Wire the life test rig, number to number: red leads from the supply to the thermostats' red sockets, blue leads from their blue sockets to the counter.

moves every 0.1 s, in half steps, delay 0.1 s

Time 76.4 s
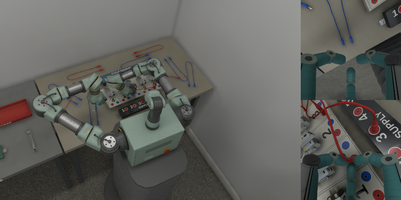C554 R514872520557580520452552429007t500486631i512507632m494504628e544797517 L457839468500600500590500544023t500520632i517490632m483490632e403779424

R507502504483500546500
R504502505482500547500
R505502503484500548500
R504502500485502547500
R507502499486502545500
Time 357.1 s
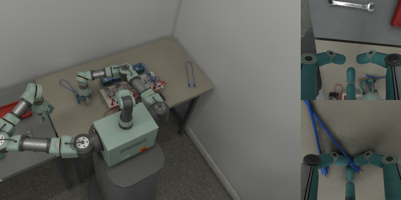C554 R431886512500600500600500497011t500487631i513507631m488505631e500811515 L385839445500600499409500542024t500520633i517490632m483490633e362793381

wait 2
Rt500504498
Ri491495496
R504490498
R504478498
R503454499t500504498m507498496
R503438499
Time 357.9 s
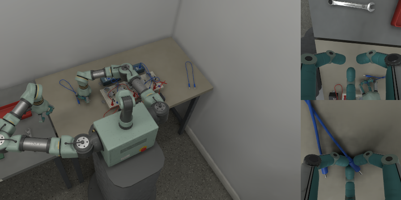C554 R431885511500600500600500497010t500488631i513507632m489504631e500810515 L385839445500600499409500541024t500520633i517490632m483490633e362793381

R503446499i491495494
hold
hold
hold
hold
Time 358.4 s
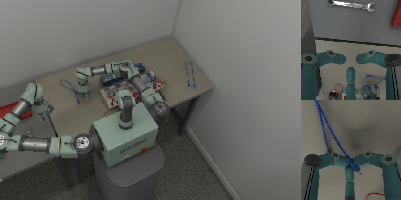C554 R431877511500600500600500497009t500488631i513507632m489504631e501805516 L385839445500600499409500542024t500520633i517490632m483490633e362793381

R508464498
R517428498499498502500
R539388499496490511500
R569374500492480523500
R607376501488464541500
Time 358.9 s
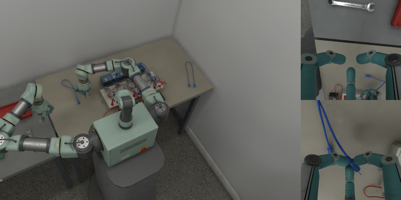C554 R433868511498600500600502498009t500488631i513507632m489504631e504799518 L385839445500600499409500542024t500520633i517490632m483490633e362793381

R637394502486452557500
R659422500490442570500e768550542 Le500504504
R668452499494440579500e786584506
R671482498499442582500e788600466
R668506499504446583500e779594426
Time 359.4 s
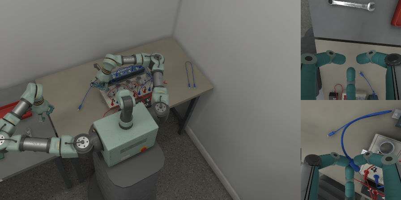C554 R458848512462591485587541529009t500488631i513507632m489503631e550800529 L386839446500600499409500542024t500520633i517490632m483490633e362793381

R656530497509454577500
R639548498511464566500
R617570500511476550500
R597588500508484534500
R567592499505492519500
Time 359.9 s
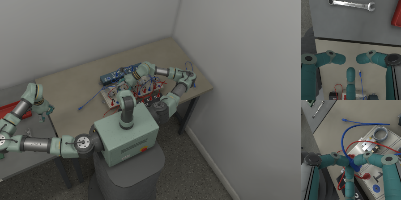C554 R488853511428563471543573553009t500488631i513507632m489503631e599816511 L386838445500600499409500541024t500520633i517490632m483490633e362794381

R540582498
R519554499
hold
hold
R500500496
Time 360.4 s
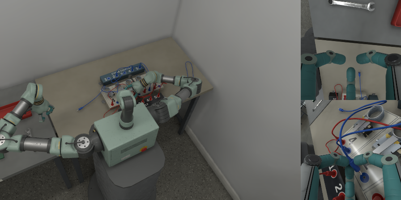C554 R497868512424557469534576556009t500488631i513507632m489503631e607820504 L385839446500600499409500541024t500520633i517490632m483490633e362794381

hold
hold
R505510499
R508520498
R511524497
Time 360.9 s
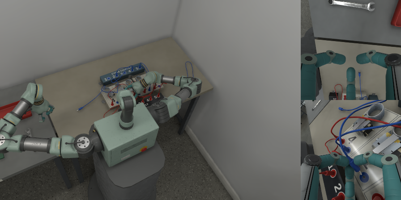C554 R498869511424557469535576556009t500488631i513507632m489503631e607820504 L385839446500600499409500542024t500520633i517490632m483490633e362793381

R511516497
R513506501503498502500
R517500503506496501500
R523496504510496499500
R527496506516496493500
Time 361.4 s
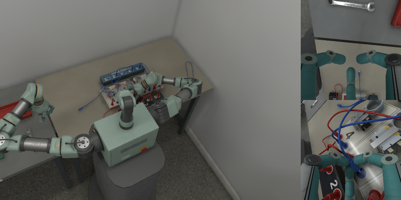C554 R500872511424558469533575558009t500488631i513507632m490503631e608820503 L385839445500600499409500541024t500520633i517490632m483490633e362793381

R533498507518496485500
R533502507520496477500
R525504505517498475500
R516506504515498474500
R505504503512500470500
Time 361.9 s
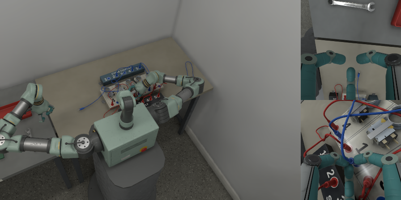C554 R505872513433570475540562567008t500488631i514507633m491502629e610816503 L385839445500600499409500541024t500520633i517490632m483490633e362794381

R500502500514500464500
R497502498515500458500
R498502496517500454500
R499502495518500453500e434490552
R501502494516502452500
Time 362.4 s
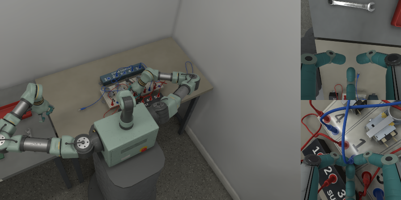C554 R506873513454587483553543573007t500487631i513507633m493503628e603816509 L385839445500600499409500541024t500520633i517490632m483490633e362794381

R502502497515502453500
R501502498515502453500
R500502500515500453500
R497502501516500456500
R497502501512500463500
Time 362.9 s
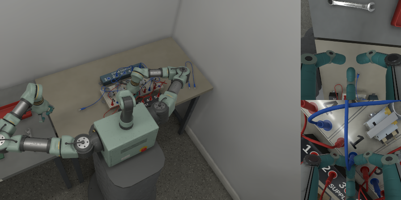C554 R506873513484599494563515576007t500488631i513507633m494503628e588812519 L385839445500600499409500542024t500520633i517490632m483490633e362793381

R496500500509502473500
R496500500505500482500
hold
R500500500502500497500
hold
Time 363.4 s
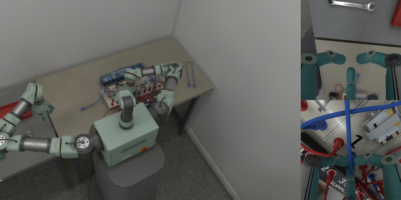C554 R505873514500600500564501576007t500488631i512508632m493503629e575809524 L385839445500600499409500542024t500520633i517490632m483490633e362793381

hold
R500500500i493495496m503499499
Rt500501500i498498499m501500500
R499498502t500499500i501500500m499500500
R499496502t500498500i502501500m498501500
R500486500t500498500
R500474500
R501474498
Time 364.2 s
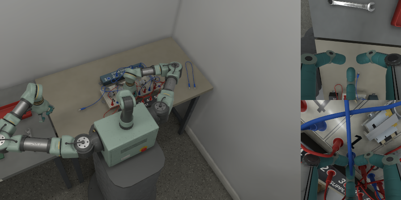C554 R505873514500600500565500576011t500486631i513509633m491504629e575809524 L385839445500600499409500541024t500520633i517490632m483490633e362793381

Rm498502501
R502492497t500499501m496503502
Rt500503502i497497500m500501504
Rt500501500i497497498m501500501
Rt500508495i489492492m510494494
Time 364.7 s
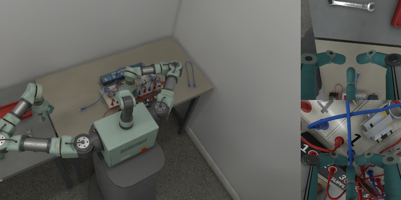C554 R505870514500600500565500576013t500485632i513509633m488506631e575807524 L385839445500600499409500542024t500520633i517490632m483490633e362793381

Rt500502499i497498499m502499499
Rt500508495i490494493m509495493
Rt500512492i485492488m513493489
R501500498t500512492
R501504498t500510494i487492490m511493492
R503510499t500508496i490494493m508495495
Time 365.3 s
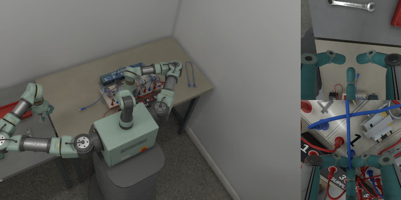C554 R505870514500600500565500576002t500490630i508505630m494504629e575807524 L385839445500600499409500541024t500520633i517490632m483490633e362793381

R503518499t500507496i491494494
R504524498t500506497i493495495m506496497
R504530498t500504498i495496497m504497498
R505534499t500504499i495497498m503498499
hold
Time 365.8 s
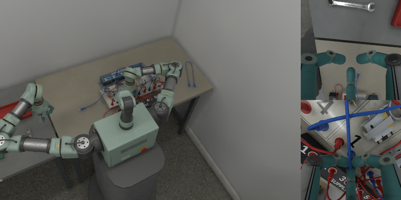C554 R505871514499600501565500576003t500490631i509506630m493504630e575808524 L385839445500600500409500541024t500520633i517490632m483490633e362793381

R503520499t500504499i494495497m505497497
Rt500505498i492494496m507495496
Rt500506498i491494495m508495495
Rt500506497
Ri491493494m509494494
R503512499t500504498i493495495m507496495
R502502497500500500500t500494501i503500500m497501500
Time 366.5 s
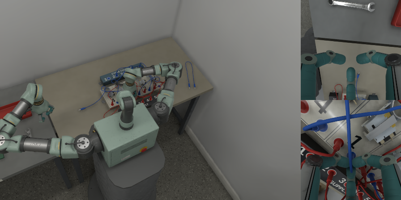C554 R505872514499600500565500576003t500491630i509506630m492505630e575809524 L385839445500600500409500542024t500520633i517490632m483490633e362794381

R502496497t500483503i514507502m485508502
R502492497t500479504i518509503m481511503
R501482498t500483503i517509503m482511503
R502470497i509505501m491505501
R498452496i503502500
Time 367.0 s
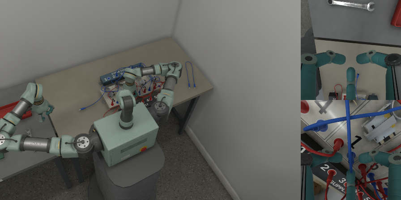C554 R505872514499600500565500576039t500472633i524513632m477514632e575808524 L385839446500600499409500541024t500520633i517490632m483490633e362793381

R490432494t500500499
R464416486
R431408475500504500500
R396414464500520500500t500507500i493496500m507496500
R372430455500548500500t500510500i491495500m509495500
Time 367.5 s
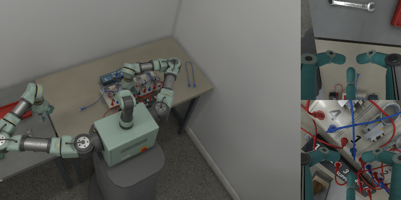C554 R500858512499600500565500576045t500469632i527515632m473515632e569801526 L386839445500600499409500541024t500520633i517490632m483490633e362793381

R362452451499574502500t500506500
R368472453499592502500t500503500
R378486456499600502500t500502500
R388496459497604501500i499499500e369532483 Le500502504
R394502460497606501500t500500499i497498499m503499499e379540477
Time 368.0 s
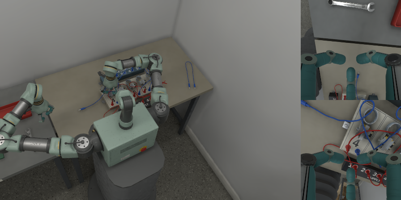C554 R473849503499600501593500536026t500478633i518511632m482510632e538799528 L385839445500600499409500542024t500520633i517490632m483490633e362793381

R397508462499606502500t500505496i490494494m510494494e383540470
R399514463500606500500t500502499i497498499m503498499e389542464
R401520464500606500500t500501501i502501501m498501501e392534459
R398526465500606500500e399532454
R394538463499604502500m496502502e400522450
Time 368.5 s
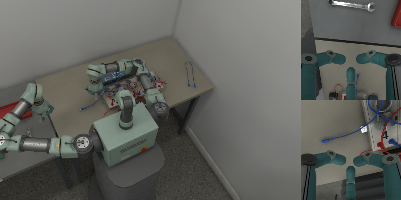C554 R450851495500600500592500461017t500481631i513507630m487508630e514806522 L385839445500600499409500541024t500520633i517490632m483490633e362794381

R394554463499594502500i502501501e407532445
R399570463502576501500e412536441
R418578470502552501500e429542446
R445574480502528501500
R474558490
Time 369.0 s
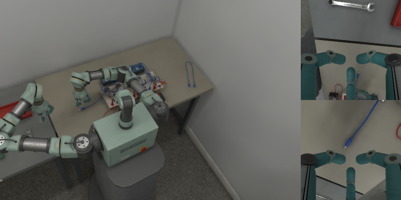C554 R429863488501600500552500415023t500480632i517510632m483510632e494813511 L385839445500600499409500541024t500520633i517490632m483490633e362794381

hold
R501512498
hold
hold
hold
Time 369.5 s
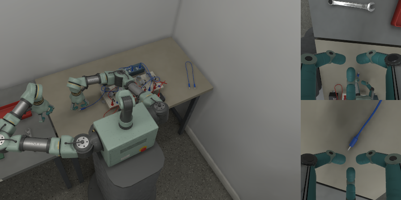C554 R425870487500600500548500412023t500480632i517510632m483510632e492817508 L385839445500600499409500542024t500520633i517490632m483490633e362794381

R513512505499502502500
R524528511e521518512
R534550517499504502500e531522518
R537562519e535532515
R531560515
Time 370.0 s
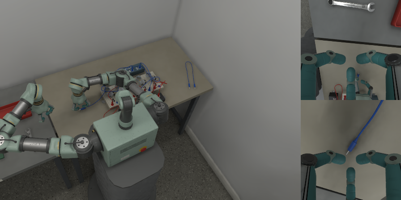C554 R427875488499600500547500412023t500480632i517510632m483510632e495819510 L385839445500600499409500541024t500520633i517490632m483490633e362794381

R521550507
R511536501
R504524500t500504500i497498500m503498500
Rt500505500i496498500m504498500
R503504499t500505500
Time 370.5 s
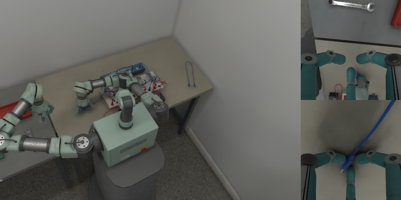C554 R431885490499600500546500411022t500481632i517509632m483509632e499825511 L385839445500600499409500541024t500520633i517490632m483490633e362794381

Rt500499500i496498500m500501500
Ri496498500
Rt500501499i499499499m502498499
R503500499t500504498i498498498m505496497
Rt500507497i496497496m508494495
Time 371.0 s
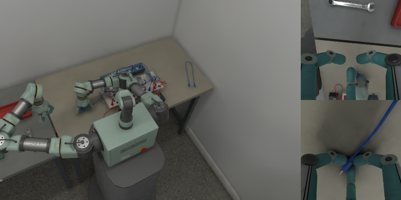C554 R431886490499600500546500411016t500483632i512507632m485509632e499826511 L385839445500600499409500541024t500520633i517490632m483490633e362794381

Ri495497496m507495496
hold
Ri496496498m504496498
hold
hold
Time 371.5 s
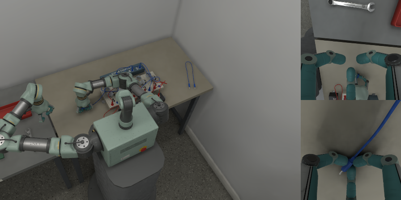C554 R431886490499600500546500411011t500485631i510507630m489507631e499826511 L385839445500600499409500542024t500520633i517490632m483490633e362794381

hold
R503498499
R503490499
R503476499t500506497i497495497m503495497
R503454499t500505497i498496498m501496498
R503438499
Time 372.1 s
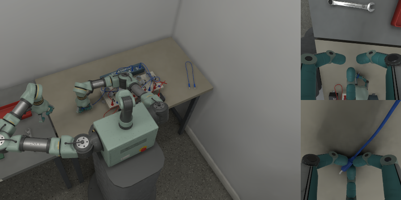C554 R431885490499600500546500411010t500485632i510507631m490507631e499825511 L385839445500600499409500541024t500520633i517490632m483490633e362794381

R503448499
Ri499496498
hold
hold
hold
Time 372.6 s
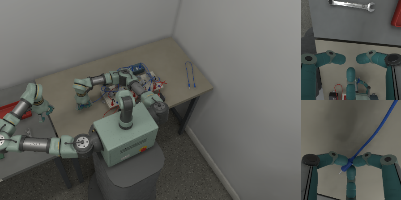C554 R431877490499600500546500411011t500485632i510506631m489507631e499820512 L385839445500600499409500542024t500520633i517490632m483490633e362794381

hold
R505464503
R508430509497506501500
R517394526493526505500t500506496m500495499
R527382541485550510500
R536390557477572512500
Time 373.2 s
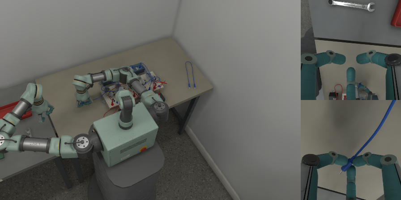C554 R432868492499600499542499409011t500485632i510506631m489507631e500814514 L385839445500600499409500541024t500520633i517490632m483490633e362794381

R540408564470586513500e568504534
R541430565464594511500i499495498m501495498e569528528
R540448564461598508500
R540460564457596503500
R541468562453596501500m502495498
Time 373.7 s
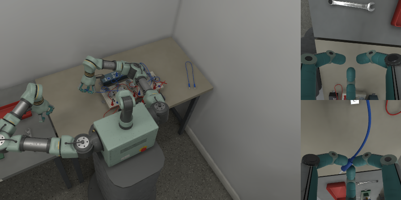C554 R438850504484597483485480403011t500485632i510506631m489507631e514815521 L385839446500600499409500542024t500520633i517490632m483490633e362794381

R541474562451594497500
R541480562447592495500
R540486564443588491500
R540492564441586487500
R540498564438584483500e525540493
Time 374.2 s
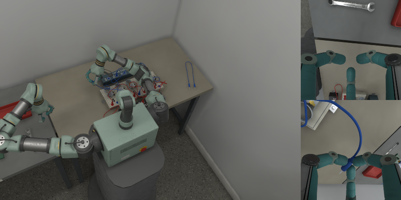C554 R445844517468588465430453446011t500485632i511506631m489507631e526824523 L385839445500600499409500541024t500520633i517490632m483490633e362794381

R540502564436582480500
R541508565432578478500
R543514566430574477500
R544526569428570473500
R546540572429566471500
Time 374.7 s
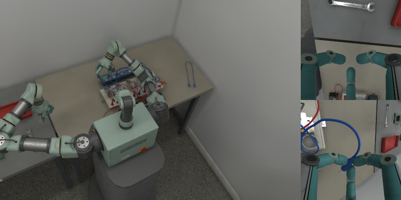C554 R453845530454573449411457518011t500485632i511506631m489507631e532831522 L385839445500600499409500541024t500520633i517490632m483490633e362794381

R544562573437554473500
R542582568452540480500
R532586548470524488500
R521576528
R510548510
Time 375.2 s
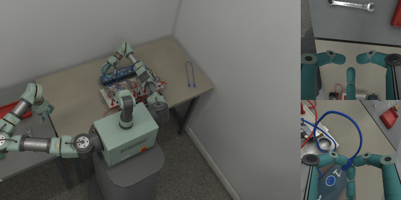C554 R461858545445558439421490561011t500485632i511506631m489507631e532832522 L385839445500600499409500541024t500520633i517490632m483490633e362794381

hold
hold
hold
hold
R504510500
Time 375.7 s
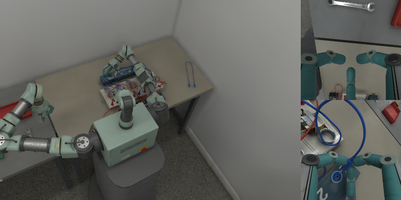C554 R462864547445557440422491563011t500485632i511506631m489507631e531832521 L385839445500600499409500542024t500520633i517490632m483490633e362794381

R507520504503498499500
R508524507
R509516505
R509508505500502500500
R512500507497504498500
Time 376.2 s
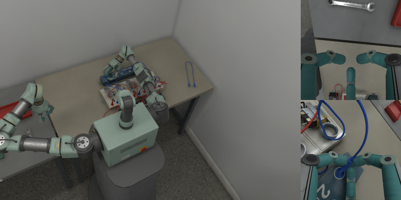C554 R463868548446558440422491562011t500485632i511506631m489507631e529831522 L385839445500600499409500541024t500520633i517490632m483490633e362794381

R515496511498504492500
R519496515502506485500
R521500519508504477500
R523502520513504473500
R522504515518502473500
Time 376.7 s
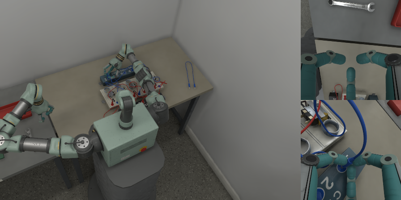C554 R465868551449564442423497564011t500484632i511505631m489507632e528827523 L385839445500600499409500541024t500520633i517490632m483490633e362794381

R516504504520502477500t500508495m500494498
R508502498525502477500i497495498m504500497
R504500493530500476500
R501502494535500471500
R499502495536500470500
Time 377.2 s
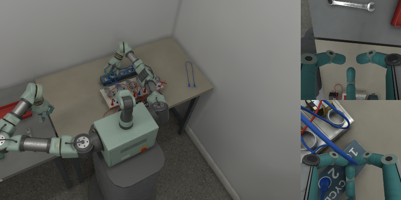C554 R467869553461580455424500564008t500486631i512506631m493503628e532827523 L385839445500600499409500542024t500520633i517490632m483490633e362794381

R498502496537502468500e502490504
R498504499537502468500
R501504498537500468500
R504504498537500468500
R505504496537500468500
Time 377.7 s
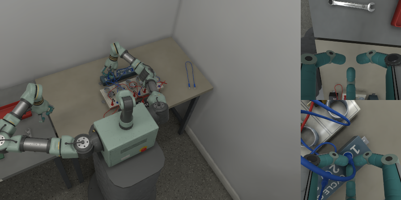C554 R467869553481596478424500565007t500486631i512506631m494504627e533826524 L385839445500600499409500541024t500520633i517490632m483490633e362794381

R504504493535500471500m500501501e490476506
R505504491530500476500e493476505
R503504490522500482500e494480503
R505504491
Rt500505498i492497497m502498499
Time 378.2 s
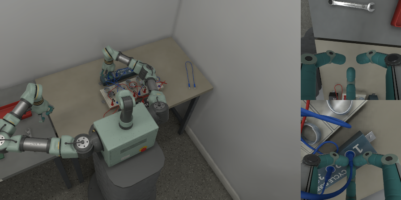C554 R467869553498600499424499564007t500487631i512506630m493505628e532821525 L385839445500600499409500541024t500520633i517490632m483490633e362794381

hold
hold
R505502496t500504498i494496497m502499499
R505500496t500501499i498498499m499501501
R505498496t500497501i502500501m495503503
Rt500496502i503501502m493503504
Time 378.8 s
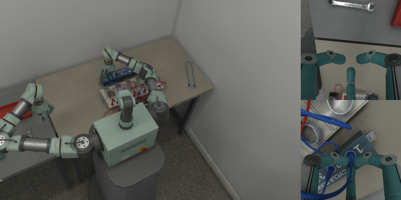C554 R467869552499600500423499564007t500487631i511507631m492505629e532820525 L385839445500600499409500542024t500520633i517490632m483490633e362794381

R505488496t500496501i504501502m493503503
R504478498m497502502
R504476498t500499500
hold
R503492499t500501500
